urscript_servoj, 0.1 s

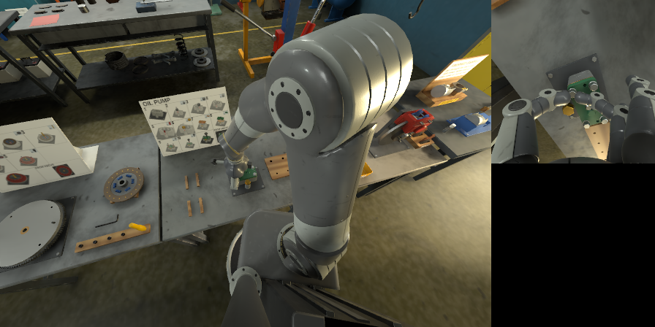R joints -46 17 -4 135 -6 33 32, 330 251 81, 0 0 -100, 100 0 0, 5, tips 0 -16 158, 30 101 174, 0 12 160, -30 103 173. Torso joints 759. Base. Head 8 60. Camera 6 166 792, 50 7 -87, 14 -99 0
servoj([-0.8113, 0.2882, -0.0679, 2.3597, -0.1020, 0.5750, 0.5644])
rq_move(246)
set_thumb([0.000, -0.016, 0.158])
set_index([0.030, 0.101, 0.174])
set_middle([0.000, 0.012, 0.160])
set_ring([-0.030, 0.103, 0.173])
set_torso([0.759])
set_base([0.000, 0.000, 0.0000])
set_head([0.1393, 1.0466])

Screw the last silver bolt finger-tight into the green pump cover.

servoj([-0.7661, 0.2880, -0.0197, 2.3594, -0.1313, 0.5749, 0.3905])
rq_move(241)
set_thumb([0.000, -0.018, 0.158])
set_index([0.030, 0.102, 0.173])
set_middle([0.000, 0.014, 0.160])
set_ring([-0.030, 0.102, 0.174])
set_base([0.000, 0.000, 0.0001])
set_head([0.1391, 1.0450])
